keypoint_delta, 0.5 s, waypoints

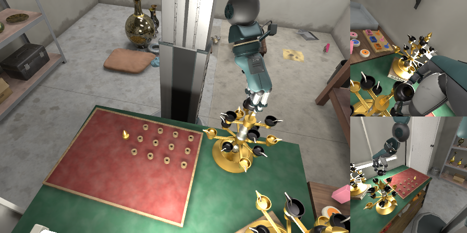R 230 391 381, 17 99 3, 17 0 -99, 20, tips 15 22 124, 15 71 125, 6 45 63. Base. Camera 700, 3 77 64, 100 -3 0

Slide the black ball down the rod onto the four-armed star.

R519506507504500488500500516t501516496i502484496m500500500 B500500499
